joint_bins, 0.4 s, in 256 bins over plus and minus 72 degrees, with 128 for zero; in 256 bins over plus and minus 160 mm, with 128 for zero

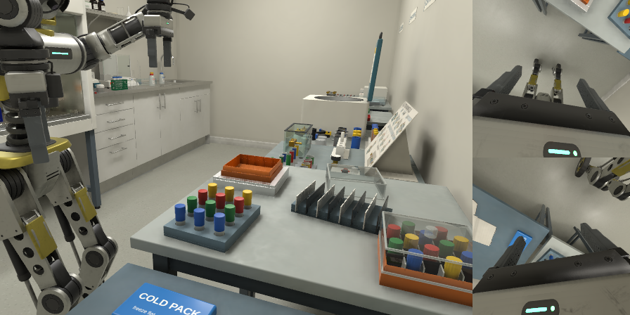R joints 80 89 -69 107 -84 99 -15, 354 -436 195, 1 6 -100, -56 83 5, 110. L joints 119 18 -91 89 117 -98 73, 402 26 326, 0 0 -100, 0 -100 0, 110. Torso joints 442. Base. Camera 736 -926 337, -11 95 -28, 99 12 3

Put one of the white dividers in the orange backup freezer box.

130 124 128 127 123 133 140 255 128 128 128 128 128 128 128 255 127 128 128 128
